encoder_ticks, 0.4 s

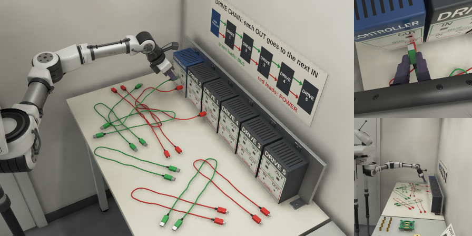R joints -69 95 92 73 -92 -59 -8, 877 337 116, 51 2 -86, 6 -100 1, 14. Torso joints 615. Base. Camera 337 -820 1053, 32 66 -68, 90 -43 1
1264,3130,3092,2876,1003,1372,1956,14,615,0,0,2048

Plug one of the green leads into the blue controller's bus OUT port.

1271,3127,3093,2866,1006,1374,1957,7,615,0,0,2048
